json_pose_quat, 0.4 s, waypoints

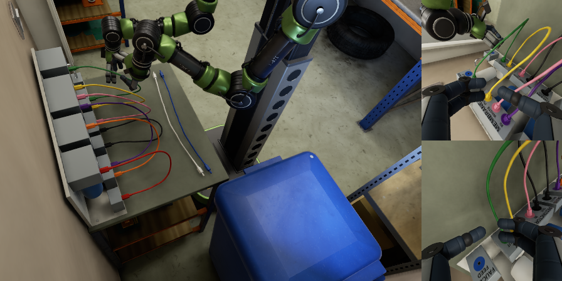R 517 -248 84, 28 47 -83, 25 80 54, 18, tips 0 -18 130, 12 17 130, -12 17 131. L 510 -82 300, 40 -61 -69, -13 70 -70, 17, tips 0 18 129, 12 -17 131, -12 -17 131. Base. Camera 640 678 1084, -33 -42 -84, -89 43 14
{"right": {"position": [0.517, -0.248, 0.084], "rotation": [0.103, 0.164, 0.943, 0.269], "gripper": 0.018, "thumb": [0.000, -0.018, 0.130], "index": [0.012, 0.017, 0.130], "middle": [-0.012, 0.017, 0.131]}, "left": {"position": [0.510, -0.082, 0.300], "rotation": [0.165, -0.140, 0.907, -0.361], "gripper": 0.017, "thumb": [0.000, 0.018, 0.129], "index": [0.012, -0.017, 0.131], "middle": [-0.012, -0.017, 0.131]}, "base": [0.000, 0.000, 0.000]}

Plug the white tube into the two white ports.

{"right": {"position": [0.444, -0.265, 0.099], "rotation": [0.129, 0.361, 0.901, 0.203], "gripper": 0.017, "index": [0.012, 0.017, 0.131]}, "left": {"position": [0.422, 0.055, 0.274], "rotation": [0.221, -0.307, 0.868, -0.321], "thumb": [0.000, 0.017, 0.129]}}
